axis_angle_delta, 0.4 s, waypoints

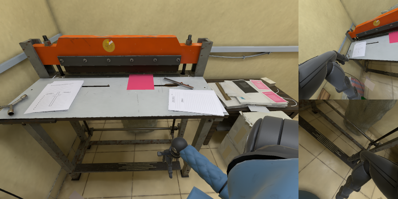R 371 -364 385, -31 35 -88, 68 -57 -46, 96, tips 17 -12 122, 29 105 124, 6 107 125, -18 107 121. L 465 -12 1073, 0 0 -100, -100 0 0, 96, tips 17 13 122, 29 -106 123, 6 -107 125, -18 -107 121. Camera 230 -63 1125, 53 -56 -63, -72 -69 0

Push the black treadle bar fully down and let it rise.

right position: 1.5 -1.6 -1.6; rotation: -0.73 0.48 -0.48 4.2; gripper: 9.6; thumb: 0.0 0.0 0.0; index: 0.0 0.1 0.0; middle: 0.0 0.0 0.0; ring: 0.0 0.0 0.0
left position: 0.0 0.0 0.0
